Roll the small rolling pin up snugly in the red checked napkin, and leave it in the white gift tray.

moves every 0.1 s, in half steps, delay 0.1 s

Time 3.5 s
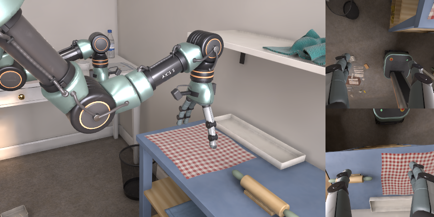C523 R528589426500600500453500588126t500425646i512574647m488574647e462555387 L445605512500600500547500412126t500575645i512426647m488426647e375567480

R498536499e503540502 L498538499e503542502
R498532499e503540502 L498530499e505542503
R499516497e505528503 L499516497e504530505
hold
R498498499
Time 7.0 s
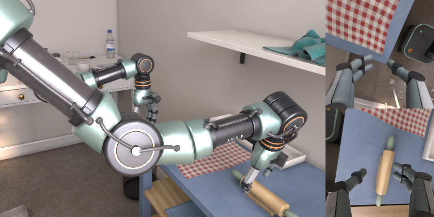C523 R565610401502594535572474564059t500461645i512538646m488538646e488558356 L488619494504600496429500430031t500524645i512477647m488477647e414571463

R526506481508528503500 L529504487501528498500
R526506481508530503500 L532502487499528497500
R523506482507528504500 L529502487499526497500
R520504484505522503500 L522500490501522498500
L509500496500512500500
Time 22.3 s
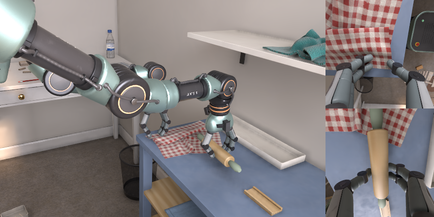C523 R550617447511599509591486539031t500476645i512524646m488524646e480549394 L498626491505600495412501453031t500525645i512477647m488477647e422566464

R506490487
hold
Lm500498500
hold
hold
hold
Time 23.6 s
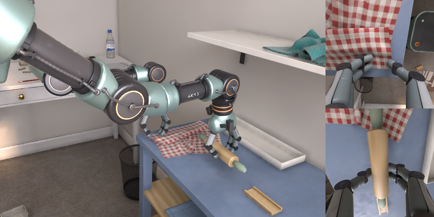C523 R552615443513599510590484541031t500476645i512524646m488524646e479551392 L498626491504600495412501453032t500525645i512477647m488476646e422566464

R536500428
R543498416502496501500
R545500410501496503500
R546498411499496502500
R546498411500496500500
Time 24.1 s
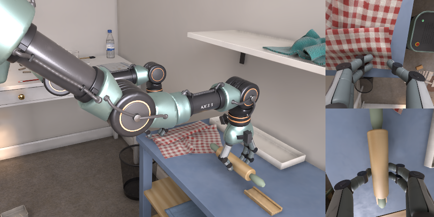C523 R560616428512599510589485543031t500476645i512524646m488524646e484554381 L498626491504600495412501453031t500525645i512477647m488477646e422566464

R546500411500494500500
R537510422
R530518441498498499500
R515528465
R504526490
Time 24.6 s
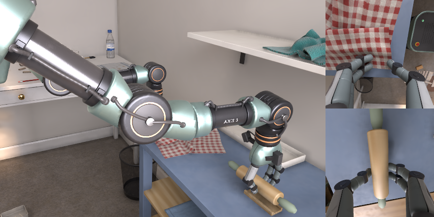C523 R572619405511599510587486547031t500476645i512524646m488524646e492550370 L498626491504600495412501453032t500525645i512477647m488476647e422566464

R496516500500500500500
R496504502
hold
hold
R496498500t500522492i500480493
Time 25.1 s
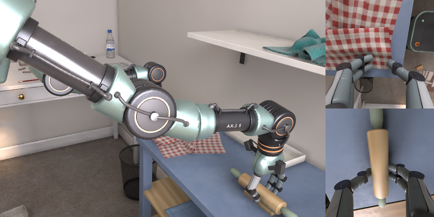C523 R573623403511599510587486547031t500476645i512524646m488524646e493549370 L498626491504600495412501453032t500525645i512477647m488476647e422566464

hold
Rt500511497i500490497m500490498
R497502498t500501500i500500501m500500501
Rt500499500i500502500m500501500
Rt500498500i500503500m500502500
R496486502t500497499m500502499
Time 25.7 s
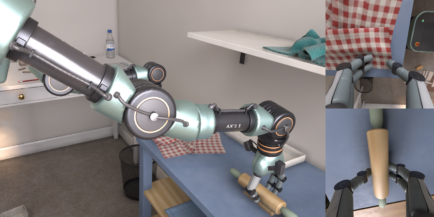C523 R573623403511599510587486547034t500475645i512526647m488526647e493549370 L498626491505600495412501453032t500525645i512477647m488476647e422566464

R492462509i500502500
R481448523502498501500t500498500 Lm500498501
R462448538504494505500m500501500
R446462553509492508500t500499501
R431484565511490512500t500499501
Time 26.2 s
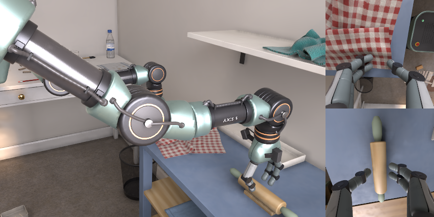C523 R570616406510599511587486548039t500472645i512528647m488528646e490552371 L498626491504600495412501453032t500525645i512477647m488476647e422566464

R422500572513488513500
R420504575515488514500t500499500
R421504573515488514500
R421504573513488513500
R422506572513488513500
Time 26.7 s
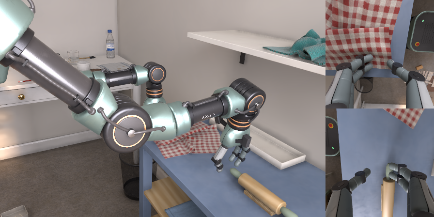C523 R552613424498597522583489555041t500470646i512529647m488528646e481559376 L498626491504600495412501453032t500525645i512477647m488476647e422566464

R424510573511490512500
R430512570511490509500
R432514568511492509500
R432514568511492509500
R430516570511492509500
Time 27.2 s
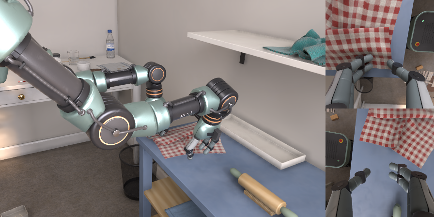C523 R531617446485593532578491562041t500470645i512529647m488528646e472562384 L498626491505600495412501453032t500525645i512477647m488476647e422566464

R436518564509492508500
R450524554507494507500
R465528537504496505500
R481528519
R494520506
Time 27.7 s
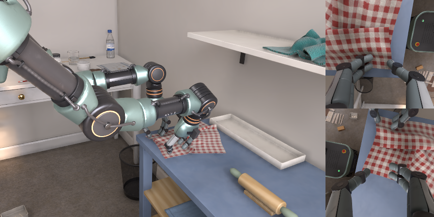C523 R516623461476590538575492566041t500470645i512529647m488528646e467561391 L498626491505600495412502453032t500525645i512477647m488476647e422566464

R497510501
hold
hold
Rm500501501
R504502490m500502501
R511502474
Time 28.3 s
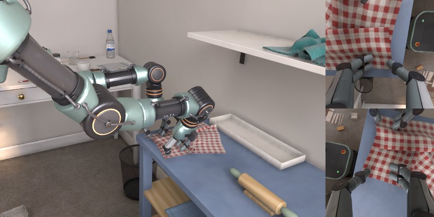C523 R516625462476590538575492566041t500470645i512529647m488528646e467560392 L498626491505600495412502453032t500525645i512477647m488476647e422566464

R520504461500500500500 L498504499
R521504454 Lm500499500
R524504451 L498504499500498500500
R524504451t500500501
R524502451 Lm500499501
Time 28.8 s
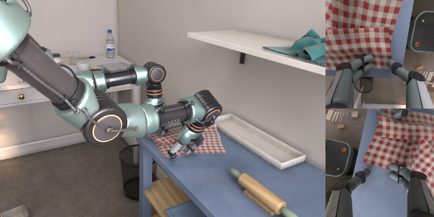C523 R520625455476589538574491566042t500470645i512529647m488530647e469563387 L498626491505600495412502453032t500525645i512477647m488476646e422566464

R524502451t500499501m500499500
R522504453
R524504451
R522504453t500498500 Lt500499500
R521504454m500499500
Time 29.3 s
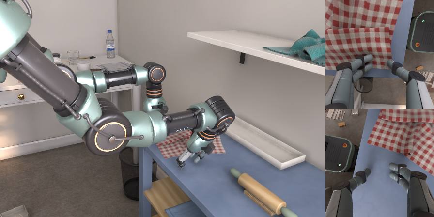C523 R526625443476589538575492566041t500471646i512529647m488530647e472564380 L498626491505600495412502452032t500525645i512477647m488477647e422566464

R515504465
R508502479t500498500m500498499
hold
hold
R498502496m500500501
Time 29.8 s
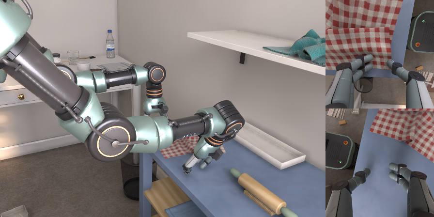C523 R530625436476589538575492566041t500470645i512529647m488528646e474564376 L498626491505600495412502452031t500524645i512477647m488477647e422566464

R498494503498502499500m500501501
R499478516498504499500
R501464536497508498500 Lt500500501
R500462557495514497500t500501500
R495472572493518496500 Lm500498501
R493486583493520496500
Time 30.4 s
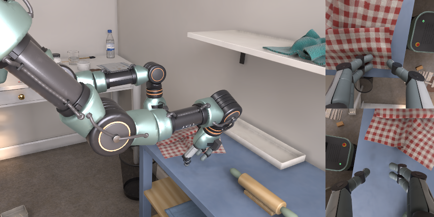C523 R530620443479591537578492562043t500469646i512529647m488529647e474563381 L498626491505600495412502452031t500524646i512477647m488477647e422566464

R491496586493522496500 Lt500501500
R491500586493522496500
R491506575493518496500
R493518550497512498500
R495530527498506499500
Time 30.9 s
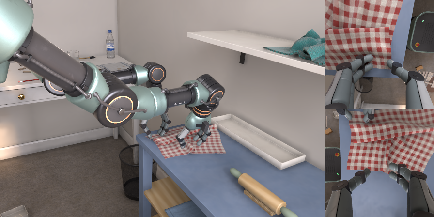C523 R529619464489593534588493547042t500470646i512529647m488529647e474553395 L498626491505600495412502452031t500524646i512477647m488477647e422566464

R495532511
R497522505 Lt500501500m500498500
hold
R497500498
Rm500501500
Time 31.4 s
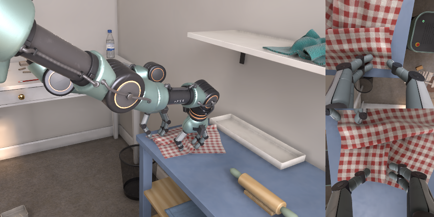C523 R528625469490594534589493545041t500470645i512529647m488528647e477548398 L498626491505600495412502452031t500524645i512477647m488477646e422566463

Lm500498501
Rt500505500i500495500m500495500
R495500497501500498500
R493500496t500505500i500495500
R492500495501502498500t500505500i500495500m500495500
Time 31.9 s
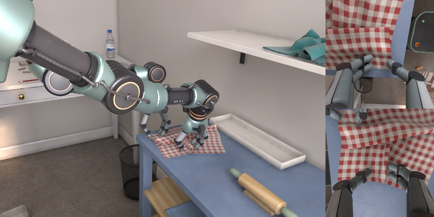C523 R528625469490594534589493545038t500472645i512527647m488527647e476549398 L498626491505600495412502452031t500524645i512477647m488476646e422566464

R493500496501502498500t500505500i500495500m500495500
R493500496501500498500t500505500i500495500m500495500
R493500496501500498500t500505500i500495500m500495500 Lt500502501
R493500496t500505500i500495500m500494500
R493500496501500498500t500505500i500495500m500494500
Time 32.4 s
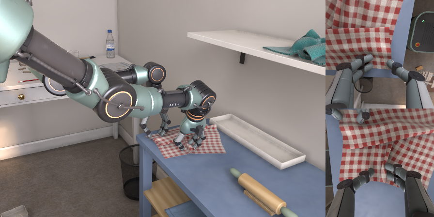C523 R527625468493593535589491544023t500480645i512519647m488521647e472553397 L498626491505600495412502452031t500524645i512477647m488477646e422566464

R493500496t500505500i500495500m500494500
R493500496t500505500i500495500m500494500
R493500496t500505500i500495500m500494499
Rt500505500i500495500m500493499
R493500496t500505500i500495500m500494500 Lt500502500m500498501
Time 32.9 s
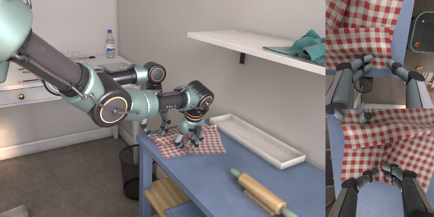C523 R526625467494593535589489544008t500488645i512512647m488515647e470556396 L498626491505600495412502452031t500524646i512477647m488476647e422566464

Rt500505500i500494500m500495500
R495498497t500505500i500494500m500495500
Rt500505500i500494499m500494499
Rt500505500i500494499m500494499
Rm500494499
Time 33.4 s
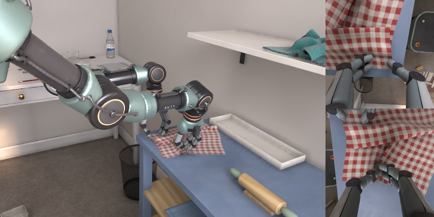C523 R525625467494593535589490544000t500494646i512506648m488509647e469557396 L498626491505600495412502452032t500525645i512477647m488477646e422566464

Rt500502499m500494500
Ri500496498m500493499 Lt500501501
Rm500493499
R497502498t500510496i500492497m500494497
Rt500516492i500487494m500490494
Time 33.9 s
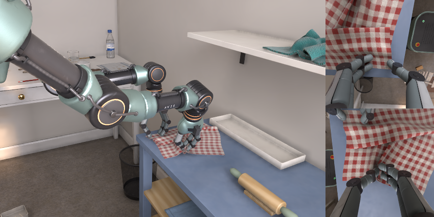C523 R525624467494593535589490544000t500493647i512505648m488506648e469557396 L498626491505600495412502452032t500525646i512477647m488476647e422566464

R500498493t500521489i500483492m500485492 Lt500501500
R504492486
R512488477m500485493
R516490470t500515493i500488494m500489495
R520494465t500511495i500491496m500492497
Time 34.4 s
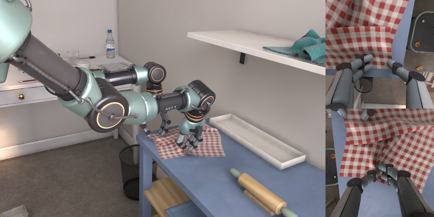C523 R527623464493593535589490544000t500495646i512504648m488506647e468558394 L498626491505600495412502452032t500525645i512477647m488477647e422566464

R519498462
R521498463 Lt500500501
R519498462
R522498462
R519500462
